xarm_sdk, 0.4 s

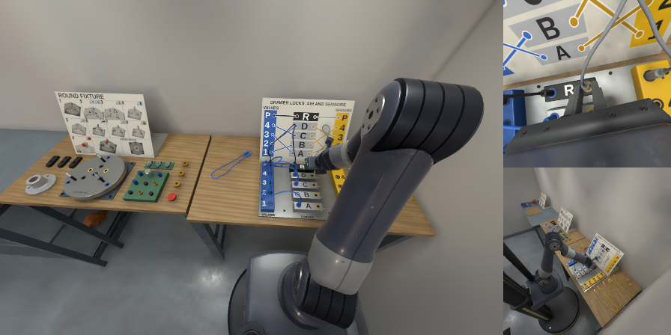R 532 -85 57, 53 4 -84, 9 -100 0, 19. Base. Camera 17 158 662, 63 4 -78, 6 -100 0
arm.set_servo_cartesian([532.0, -84.7, 57.1, 179.8, -32.4, 5.1])
arm.set_gripper_position(148)
base.move(0.0, 0.0, 0.0)

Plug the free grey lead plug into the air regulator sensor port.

arm.set_servo_cartesian([531.8, -84.3, 62.0, 179.8, -32.4, 5.2])
arm.set_gripper_position(1)
